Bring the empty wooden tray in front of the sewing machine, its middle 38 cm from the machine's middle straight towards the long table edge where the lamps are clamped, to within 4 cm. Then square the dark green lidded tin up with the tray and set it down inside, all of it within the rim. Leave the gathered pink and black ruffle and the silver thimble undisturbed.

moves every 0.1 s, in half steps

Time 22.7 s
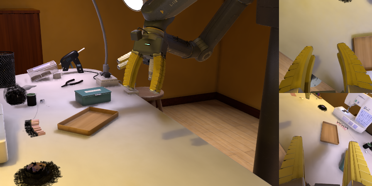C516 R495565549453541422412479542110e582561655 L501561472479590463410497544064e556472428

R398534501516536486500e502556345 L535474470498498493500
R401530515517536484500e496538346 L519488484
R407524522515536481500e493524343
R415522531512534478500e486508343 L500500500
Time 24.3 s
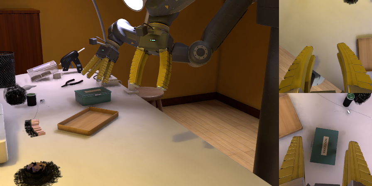C516 R452579569451581467444500583110e564554583 L506558468482590461410500543064e559469424

R493536494503498497500
R492554492505496495500
R494560492505496495500
R497554495
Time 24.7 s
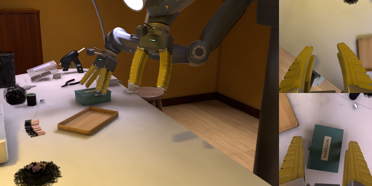C516 R451591568455584468442499581110e563554585 L506558468482590461410500543064e559469424

R499540498
R500522500
hold
hold
R499500502500500500460
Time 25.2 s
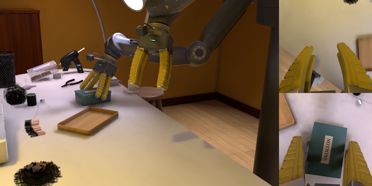C516 R451595568455584468442499581110e563555586 L506558468482590461410500543064e559469424

R500500500500500500460
R500500500500500500460
hold
hold
R500500500500500500460
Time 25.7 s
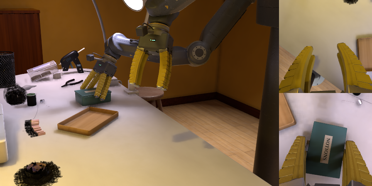C516 R451595568455584468442499581096e563555587 L506558468482590461410500543064e559469424

R500500500500500500490
R500500500500500500490
R500500500500500500490
hold
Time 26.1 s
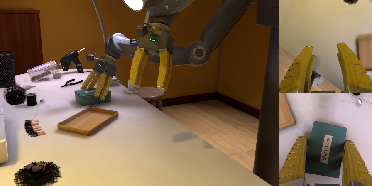C516 R451595568455584468442499581094e563555587 L506558468482590461410500543064e559469424

hold
hold
hold
R501482496
R501464488500496500500e493492494
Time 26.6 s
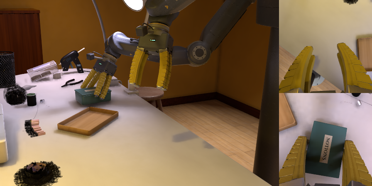C516 R451593567455583468441499581094e563555586 L506558468482590461410500543064e559469424

R502452461500486500500
R504450433498474499500
R505456406498466499500
R505470396500464500500
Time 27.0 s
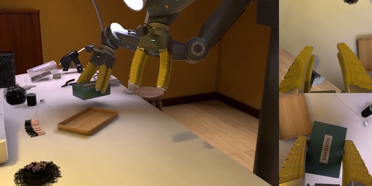C516 R452583551462583459426500568094e559550581 L506558468482590461410500543064e559469424

R507480390500464500500
R507488390500464500500e473464476
R509496389498466499500e470460480
R508504392498468499500
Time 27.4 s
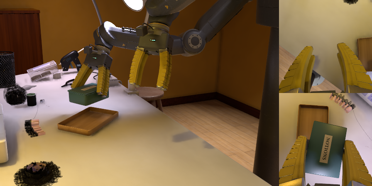C516 R453582527474583451411500546094e553541575 L506558468482590461410500543064e559469424

R509510397500472500500
R510516408500478500500
R509518428500486500500
R504514454
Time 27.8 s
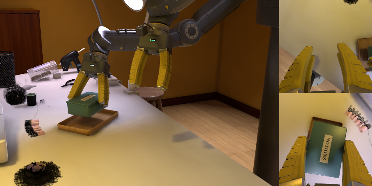C516 R455585509482584449406500533094e547531569 L506558468482590461410500543064e559469424

R502508478
hold
hold
R499500502500498500500
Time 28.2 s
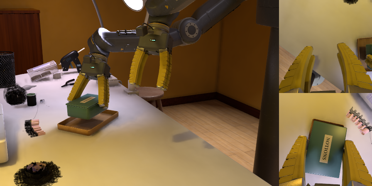C516 R455586508481584448406500533094e547529568 L506558468482590461410500543064e559469424

hold
hold
R500508500
R498518499501502502500
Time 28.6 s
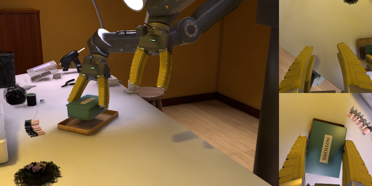C516 R455586508482584448405500532094e546529569 L506558468482590461410500543064e559469424

R498528499
R500534500501500502500
R500530500501500502500
R500520500
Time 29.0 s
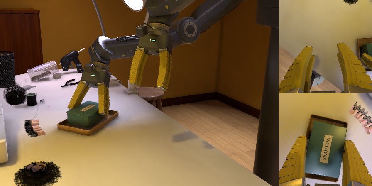C516 R455593507480584449406498533094e546529569 L506558468482590461410500543064e559469424

R500510500
hold
hold
R500502500502500501514
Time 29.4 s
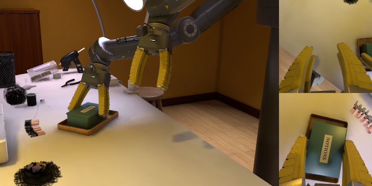C516 R455594507480584449406498533094e546528570 L506558468482590461410500543064e559469424

hold
hold
hold
R500498500500500500500
